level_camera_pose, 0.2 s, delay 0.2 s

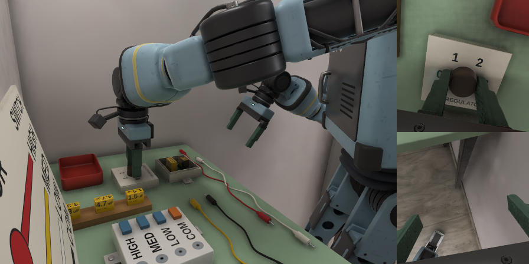R 150 266 825, -46 89 -3, -42 -19 88, 110. L -143 288 582, -1 100 0, -49 0 87, 32. Base. Camera 323, 2 31 95, 100 -5 0
R538567456454589497458481588110 L464572395499600500451500587032 B500500500

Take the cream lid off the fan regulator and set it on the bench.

L464572395499600499451500587052
